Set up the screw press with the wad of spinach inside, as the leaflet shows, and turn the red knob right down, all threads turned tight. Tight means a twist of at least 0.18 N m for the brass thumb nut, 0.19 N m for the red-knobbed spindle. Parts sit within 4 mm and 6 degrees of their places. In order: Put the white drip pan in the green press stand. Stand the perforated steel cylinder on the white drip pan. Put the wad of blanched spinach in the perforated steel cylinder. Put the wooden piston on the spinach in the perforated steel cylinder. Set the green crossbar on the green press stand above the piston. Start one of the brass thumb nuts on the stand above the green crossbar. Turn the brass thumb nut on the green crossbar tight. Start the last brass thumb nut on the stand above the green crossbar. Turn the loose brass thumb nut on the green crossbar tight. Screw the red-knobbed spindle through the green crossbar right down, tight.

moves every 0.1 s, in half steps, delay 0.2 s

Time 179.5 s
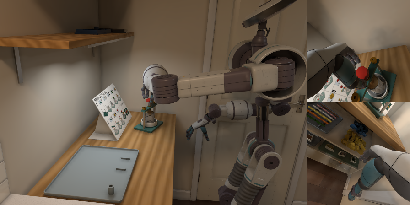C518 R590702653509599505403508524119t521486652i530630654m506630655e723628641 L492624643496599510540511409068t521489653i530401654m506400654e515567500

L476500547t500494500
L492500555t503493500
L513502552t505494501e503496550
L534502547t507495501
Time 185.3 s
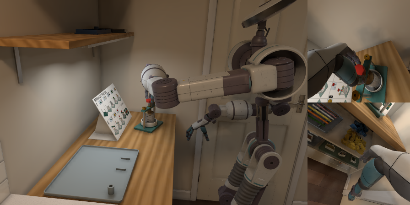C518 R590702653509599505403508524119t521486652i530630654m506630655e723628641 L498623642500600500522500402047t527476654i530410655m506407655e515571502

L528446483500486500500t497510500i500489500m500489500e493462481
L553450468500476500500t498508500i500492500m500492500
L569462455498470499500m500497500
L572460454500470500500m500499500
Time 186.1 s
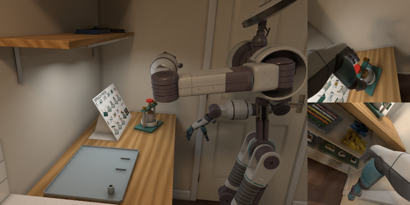C518 R590702653509599505403508524119t521486652i530630654m506630655e723628641 L516605630499600501548501412080t521492653i530392654m506392655e514562492

L516496491
L505500496
hold
hold
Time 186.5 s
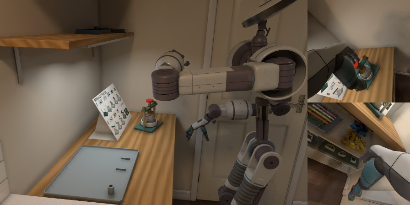C518 R590702653509599505403508524119t521486652i530630654m506630655e723628641 L522603627500600500555500416080t521492653i530392654m506392655e514560491

hold
hold
hold
hold
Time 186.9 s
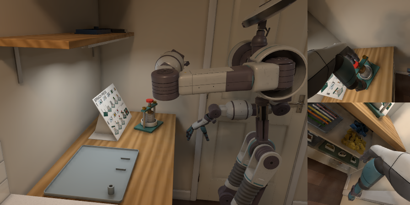C518 R590702653509599505403508524119t521486652i530630654m506630655e723628641 L521603627500600500555500416080t521492653i530392654m506392655e514560491

hold
hold
hold
hold
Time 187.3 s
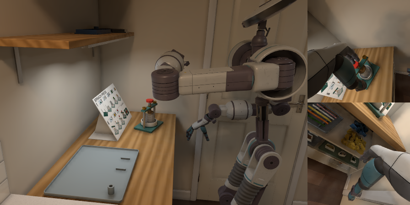C518 R590702653509599505403508524119t521486652i530630654m506630655e723628641 L521603627500600500555500416080t521492653i530392654m506392655e514560491

hold
hold
hold
hold
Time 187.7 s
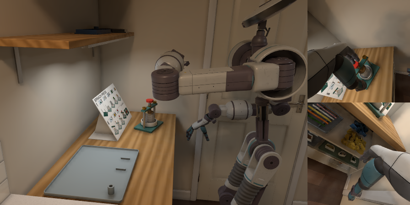C518 R590702653509599505403508524119t521486652i530630654m506630655e723628641 L521603627500600500555500416080t521492653i530392654m506392655e514560491

done
